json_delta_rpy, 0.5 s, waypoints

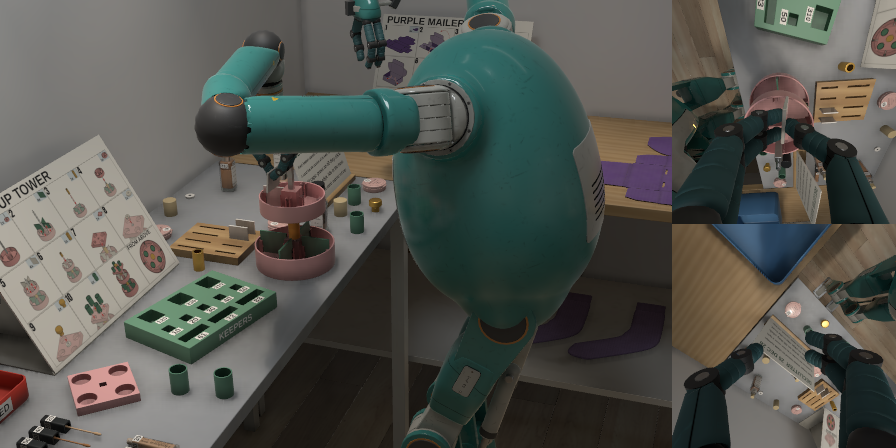R 338 -331 307, -1 0 -100, -72 69 1, 46, tips 0 -32 145, 12 31 147, -12 31 147. L 353 149 222, 2 -8 -100, 99 -10 3, 0, tips 0 8 144, 12 -7 146, -12 -7 146. Base. Camera -414 1702 914, 35 -84 -42, -93 -37 -4

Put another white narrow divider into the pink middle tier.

{"right": {"position": {"x": 0.2, "y": 0.2, "z": 0.1}, "grip": 0.37, "thumb": {"thumb_x": 0.0, "thumb_y": -0.3, "thumb_z": -0.1}, "index": {"index_x": 0.0, "index_y": 0.1, "index_z": -0.1}, "middle": {"middle_x": 0.0, "middle_y": 0.4, "middle_z": -0.1}}, "left": {"position": {"x": -13.5, "y": -15.0, "z": -6.4}, "rotation": {"roll": 0.7, "pitch": 1.8, "yaw": 5.5}, "thumb": {"thumb_x": 0.0, "thumb_y": -23.1, "thumb_z": -14.0}, "index": {"index_x": 0.0, "index_y": 19.9, "index_z": -10.0}, "middle": {"middle_x": 0.0, "middle_y": 17.7, "middle_z": -9.4}}, "base": {"forward": -0.1, "left": 0.0, "turn_left": 0.0}}
